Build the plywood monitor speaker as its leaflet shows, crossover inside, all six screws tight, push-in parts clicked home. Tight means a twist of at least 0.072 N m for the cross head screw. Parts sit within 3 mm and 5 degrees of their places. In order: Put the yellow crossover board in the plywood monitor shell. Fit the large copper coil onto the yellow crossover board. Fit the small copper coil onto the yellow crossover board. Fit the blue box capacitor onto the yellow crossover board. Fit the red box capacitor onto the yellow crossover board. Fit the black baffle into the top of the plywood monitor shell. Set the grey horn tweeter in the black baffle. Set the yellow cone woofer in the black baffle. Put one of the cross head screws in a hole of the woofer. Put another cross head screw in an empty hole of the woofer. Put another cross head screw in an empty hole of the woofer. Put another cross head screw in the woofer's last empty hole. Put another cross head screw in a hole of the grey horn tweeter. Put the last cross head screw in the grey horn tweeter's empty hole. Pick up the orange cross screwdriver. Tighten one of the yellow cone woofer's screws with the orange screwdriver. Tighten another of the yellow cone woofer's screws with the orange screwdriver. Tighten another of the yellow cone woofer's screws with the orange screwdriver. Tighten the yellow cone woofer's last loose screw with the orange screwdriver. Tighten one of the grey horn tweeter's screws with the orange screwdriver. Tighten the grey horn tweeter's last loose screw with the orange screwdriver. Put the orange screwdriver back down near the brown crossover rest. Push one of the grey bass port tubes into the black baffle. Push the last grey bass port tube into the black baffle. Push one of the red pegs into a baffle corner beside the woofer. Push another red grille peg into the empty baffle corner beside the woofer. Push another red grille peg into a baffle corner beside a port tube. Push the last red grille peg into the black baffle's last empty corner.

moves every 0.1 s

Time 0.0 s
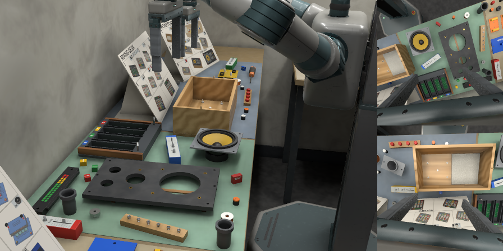C525 R503605648500600500467500406128e556548714 L490584538500600500467500406128e548540480

R502499501500500500482 L502499501
R505501507500503500500
R510505518500506500500
R517510535500512500500
R524515551500517500500 L501498501
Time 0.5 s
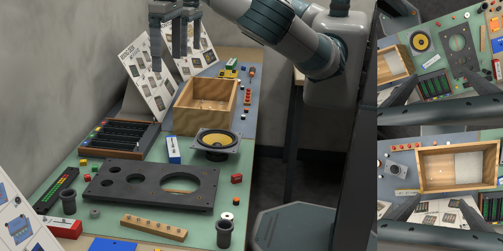C525 R507607655500600500458500409110e558549719 L490584537500600500467500406128e548540480

R530518562500521500500
R533521568500524500500e541511557
R534522570500525500500e546512556
R535521570500525500500e549513553
R535521570500525499500e551516550
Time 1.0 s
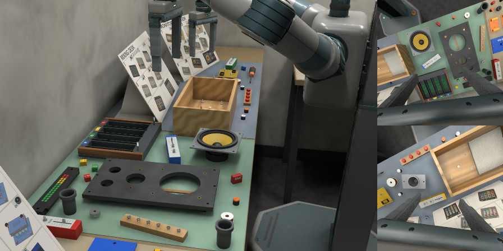C525 R518615682499600500432500427110e576554744 L490584538500600500467500406128e548540480

R535521571500525499500e553516546
R534522571500525499500
R535522571500525500500
R535522571500525500500
R535522571500525500500
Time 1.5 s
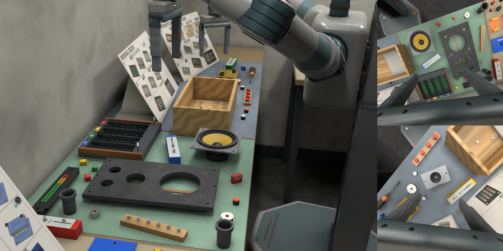C525 R533626716499600499408499461110e600562764 L490584538500600500467500406128e548540480

R534522571500525500500e557519525
R534522570500525499500e556517521
R534524570501524499500e553518517
R534526569501524500500e552520514
R532530566501523500500e545519510
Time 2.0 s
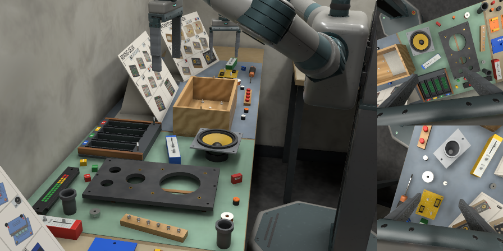C525 R546637747500600499400500497110e625571774 L490584538500600500467500406128e548540480

R530533560501522500500
R523534547501517500500
R516532531501511500500
R508523516
R504512506
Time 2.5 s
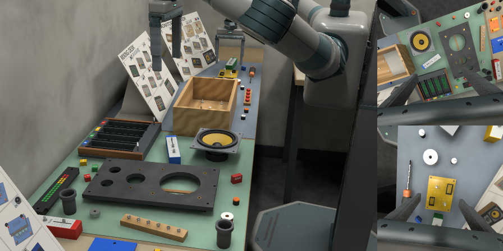C525 R553649763500600500401500517110e638578777 L490584538500600500467500406128e548540480

hold
hold
R501499499500500500500
hold
R500505500
R500515499
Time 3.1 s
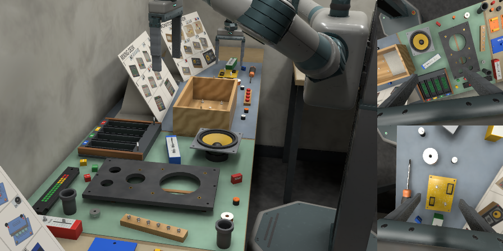C525 R554651763500600500401500517110e638578777 L490584538500600500467500406128e548540480

R500524499
R500528499
R500526500
R501521500
R501514500
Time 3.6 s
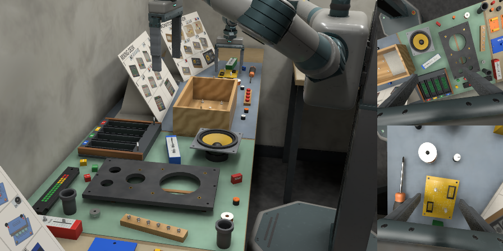C525 R553661763500600500401500517110e637582777 L490584538500600500467500406128e548540480

hold
hold
R501499499500500500460
R501499499500500500460
R501499499500500500460
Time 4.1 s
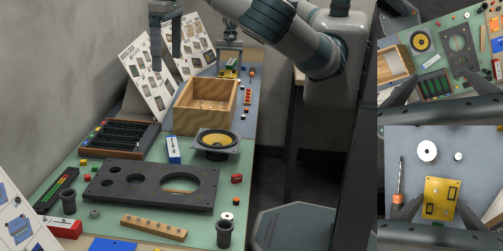C525 R553664763500600500401500517093e636582777 L490584538500600500467500406128e548540480

R501499500500500500490
R501499500500500500490
R501499500500500500490
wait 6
R501498499
hold
hold
hold
R501487500
R501472499
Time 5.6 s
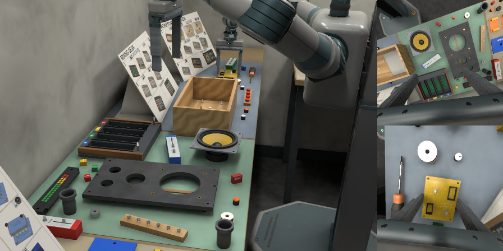C525 R553663763500600500401500517093e637582777 L490584538500600500467500406128e548540480

R500453496e500482499
R499440490
R495432479
R492432466
R488442451
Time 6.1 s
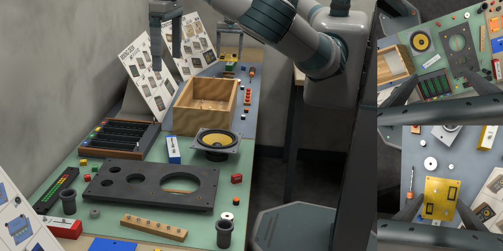C525 R552639757500600500401500517093e635574776 L490584538500600500467500406128e548540480

R484454438e464474492
R482470429e457477490
R481482424e452478487
R481491422e448481484
R481496421
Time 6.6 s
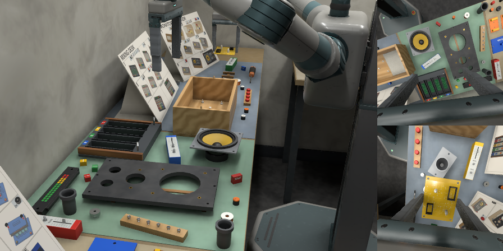C525 R546626731500600501401500517093e618564771 L490584538500600500467500406128e548540480

R481499421
R480500420
R480500420e438485467
R480500420e437485461
R481501421e438486456
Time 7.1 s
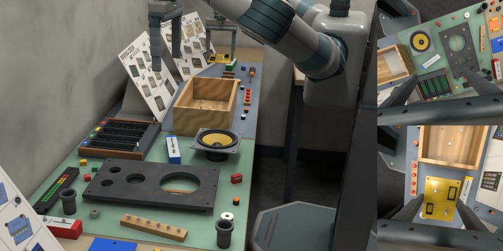C525 R537625693500600501401500517093e592557758 L490584538500600500467500406128e548540480

R481503421e440489453 L502499500
R481509422
R481518425
R483534432
R486547442
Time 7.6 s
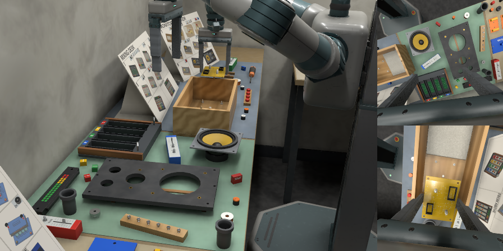C525 R529631660501600501401501517093e567555735 L490584537500600500467500406128e548540480

R490559458e464534467
R493562472e473537476
R496555486e483532486
R499543494e490526493
R500525499e495517497
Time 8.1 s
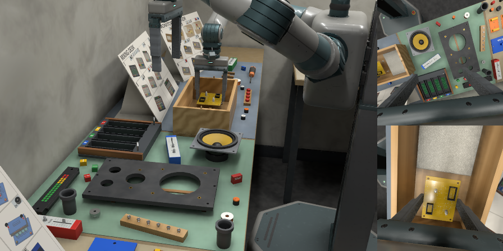C525 R527653647501600500401501517093e556568724 L490584538500600500467500406128e548540480

hold
hold
hold
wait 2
R502499502
hold
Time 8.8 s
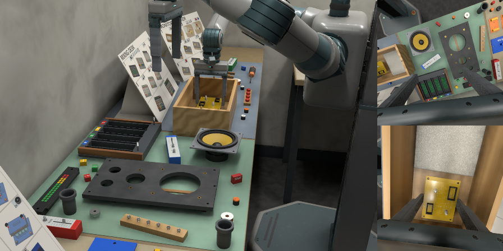C525 R526658647500600500401500517093e555570724 L490584538500600500467500406128e548540480

hold
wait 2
R501500500
R500502500
R501507500
R501511500
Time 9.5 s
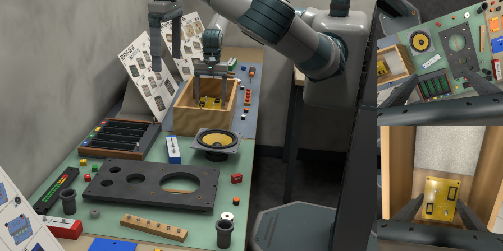C525 R526659647500600500401500517093e555571725 L490584538500600500467500406128e548540480

R501513501
R501512501
R501511501
R501511500
hold
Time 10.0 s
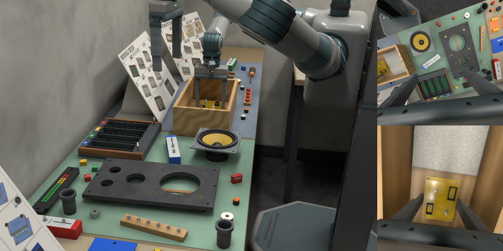C525 R527662647500600500401500517093e555573724 L491584538500600500467500406128e548540480

R501511500
hold
hold
hold
R501504500
R501499500
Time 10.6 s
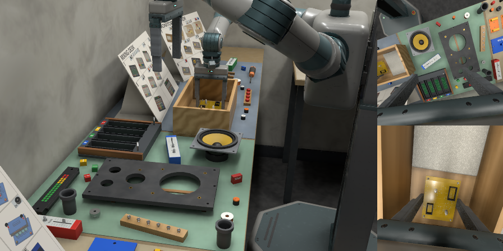C525 R527662647500600500401500517093e555574724 L490584538500600500467500406128e548540480

R501497500
hold
hold
hold
hold
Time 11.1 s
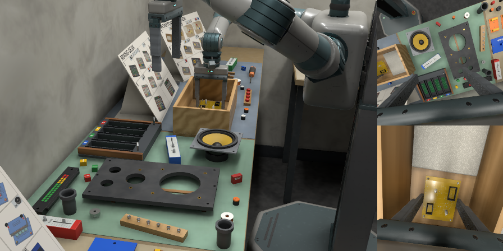C525 R527662647500600500401500517093e555573725 L490584538500600500467500406128e548540480

R500497500500500501513
hold
hold
R502500501
R502498501
R502489501
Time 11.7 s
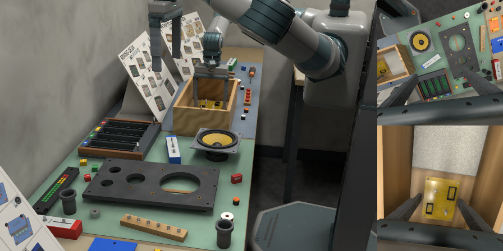C525 R526662647500600500401500517106e555573725 L490584537500600500467500406128e548540480

R501477501
R501470500
R501469500
R501479500
hold
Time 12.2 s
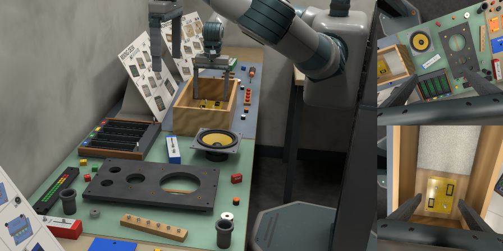C525 R526651647499600500401499517106e556567725 L490584538500600500467500406128e548540480

R501497500
hold
hold
hold
R501496501e499495498 L502495501e499496501
R501489501e499489498 L502489501e499490501
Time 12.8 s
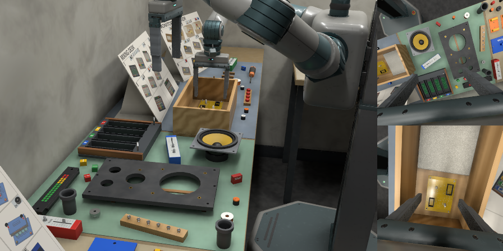C525 R526650647500600500401500517106e556566725 L490583538500600500467500406128e548539480

R501481501e499481499 L502481501e498482501
R502474500e499476499 L502474500e498475502
R502468500e500472499 L501467500e498471503
R501467500e500472499 L501467500e499471503
R501470501e500474499 L501469501e498473503
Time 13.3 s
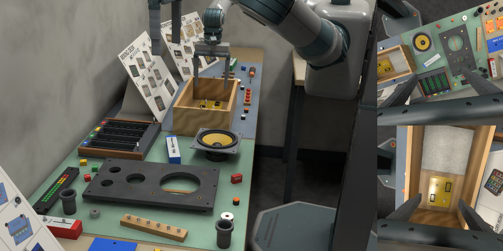C525 R527639647500600500401500517106e557555725 L490573537500600500467500406128e548529480

R501473501e499475499 L502473501e498474502
R501474501e499476499 L502474501e498474501
R501472500e499475499 L502473501e499473501
R501473500e499475499 L502473501e498473501
R502472500e499474499 L501471501e498472502
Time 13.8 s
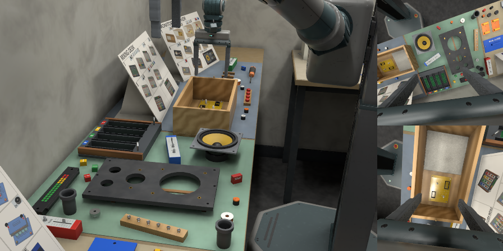C525 R526627647500600500401500517106e557544725 L490560538500600500467500406128e548518480

R502472501e499474499 L501471501e498472502
R502473501e499475499 L501472500e498473501
R501475501e499476499 L502475500e499474501
R501480500e498479499 L502480500e499477500
R501487500e498487498 L502487501e498484500
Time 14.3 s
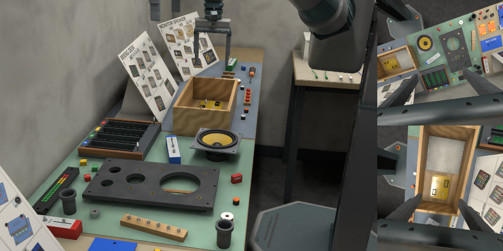C525 R526616647500600500401500517106e557532725 L490550537500600500467500406128e548507480

hold
hold
hold
hold
R502498501500500500500
R502499501500500500460
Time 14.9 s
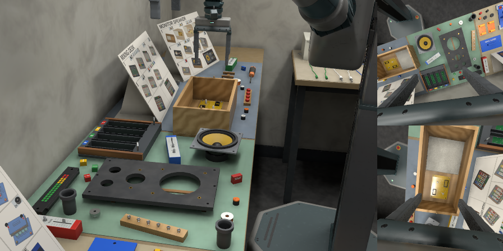C525 R526616647500600500401500517106e556531725 L490549538500600500467500406128e548505479

R504501507500500500460
R508504517500500500468
R515508532500499500500
R522512546 L502498501
R527516557500498500500
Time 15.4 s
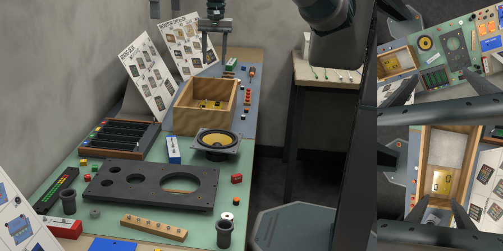C525 R529617654500600500401500516062e562533733 L490549537500600500467500406128e548505480

R530519564500498500500e545512551
R531519567500498500500e550511549
R530519567500498500500
R531519567500498500500
R531520567500498499500
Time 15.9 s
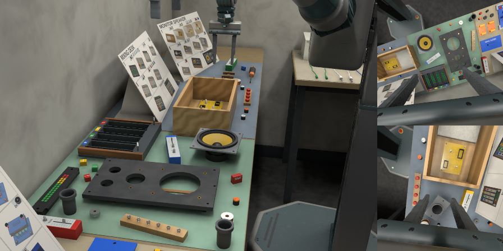C525 R541627684499600499401499513062e584538756 L490549538500600500467500406128e548505479

R531520567501498499500e563513538
R531520567501498499500e564512533
R530521567501498500500e564513528
R531524566501498500500e564513524
R529528562
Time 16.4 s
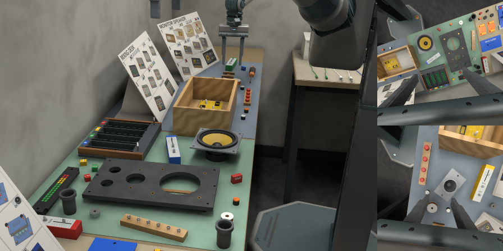C525 R553636714500600500400500510062e612544771 L490549538500600500467500406128e548505479

R526531556501498500500
R520532543
R513529528
R507522514
hold
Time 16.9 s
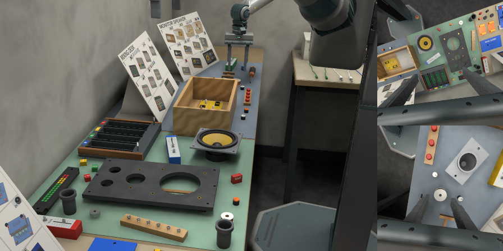C525 R561649731500600500400500508062e627551776 L490549538500600500467500406128e548505479

hold
hold
hold
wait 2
R500499499
hold
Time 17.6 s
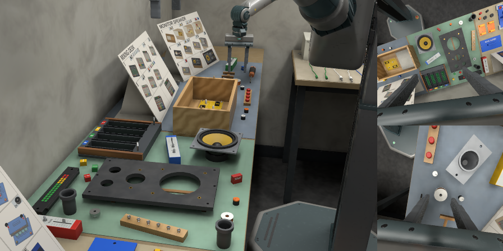C525 R561650732500600500400500508062e627551776 L490549538500600500467500406128e548505480

hold
hold
R501509500
R500519500
R500528500
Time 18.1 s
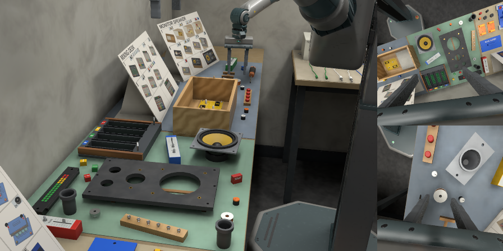C525 R560654731500600500400500508062e626552775 L490549538500600500467500406128e548505479

R500529499e489510498
R501525500
R501519500
R501511500
hold
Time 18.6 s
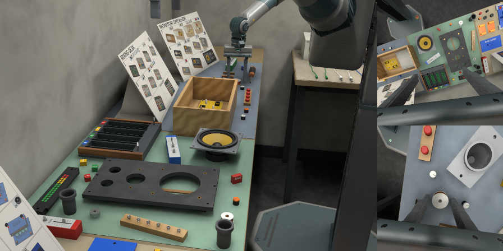C525 R560663731500600500400500508062e622556774 L490549538500600500467500406128e548505480

hold
R501500500500500500460
R501499500500500500460
R501499500500500500460
R501499500500500500490
R501499500500500500490
R501499500500500500490
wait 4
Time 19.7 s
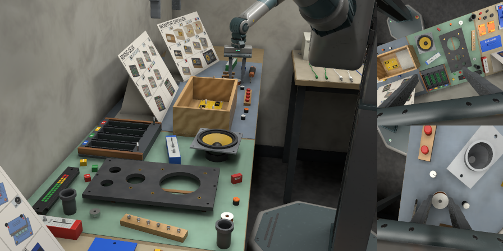C525 R560663732500600500400500508045e622557774 L490549538500600500467500406128e548505480

R501488499
R500475499
R499456497
R498443494
R496434486e501472500
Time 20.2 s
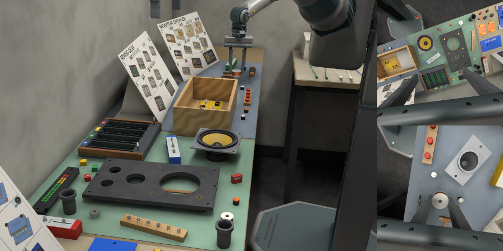C525 R560649730500600500400500508045e625552775 L490549538500600500467500406128e548505480

R492432476e489469497
R487437462500501500500e473470493
R483446450e459472489
R479461440500502500500e444477483
R477474433e435481477
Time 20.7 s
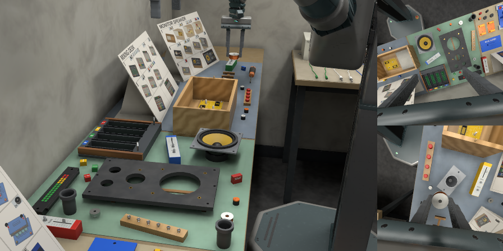C525 R554627714500600501400499509045e614540772 L490549538500600500467500406128e548505480

R475485430499502500500e429487470
R475492428499502500500e427490464
R475496427499502500500e428494460
R475498427499502500500e430497455
R475499427e433500450
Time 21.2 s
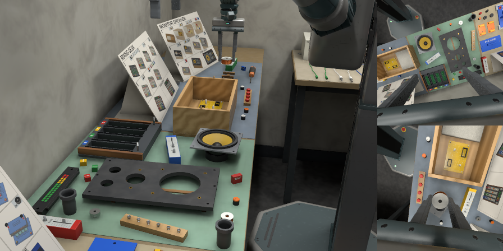C525 R543623680501600501401500513045e583535755 L490549538500600500467500406128e548505480

R475502428499502501500e438502447
R475507428499502501500e442505444
R476515430499502501500
R478527436
R481539444499501501500
